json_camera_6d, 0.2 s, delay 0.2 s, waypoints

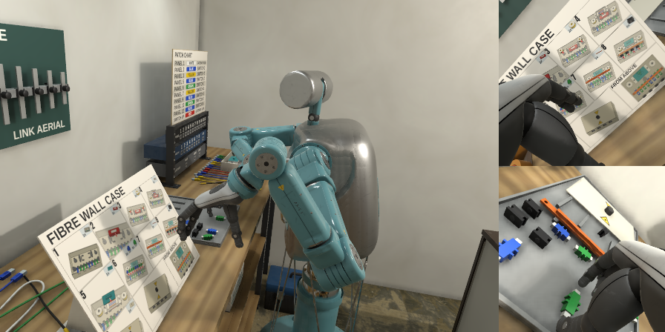R -104 171 1239, -8 95 30, -98 -13 14, 31, tips 15 15 124, 15 79 125, 6 44 74. L -79 151 745, -8 95 30, 97 14 -18, 96, tips 15 12 123, 21 -106 124, 4 -106 125. Base. Camera 574, 8 -95 -30
{"right": {"position": [-0.104, 0.171, 1.239], "rotation": [-0.173, 0.282, -0.944, -0.982, -0.128, 0.142], "gripper": 0.031, "thumb": [0.015, 0.015, 0.124], "index": [0.015, 0.079, 0.125], "middle": [0.006, 0.044, 0.074]}, "left": {"position": [-0.079, 0.151, 0.745], "rotation": [0.218, -0.279, 0.935, 0.973, 0.142, -0.185], "gripper": 0.096, "thumb": [0.015, 0.012, 0.123], "index": [0.021, -0.106, 0.124], "middle": [0.004, -0.106, 0.125]}, "base": [0.000, 0.000, 0.000]}

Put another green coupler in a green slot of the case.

{"right": {"position": [-0.104, 0.177, 1.241], "rotation": [-0.172, 0.282, -0.944, -0.982, -0.129, 0.141], "gripper": 0.025, "thumb": [0.015, 0.020, 0.124], "index": [0.015, 0.074, 0.125], "middle": [0.006, 0.043, 0.074]}, "left": {"position": [-0.078, 0.151, 0.745], "rotation": [0.219, -0.279, 0.935, 0.972, 0.141, -0.185], "gripper": 0.096, "thumb": [0.015, 0.012, 0.123], "index": [0.021, -0.106, 0.124], "middle": [0.004, -0.106, 0.125]}, "base": [0.000, 0.000, 0.000]}
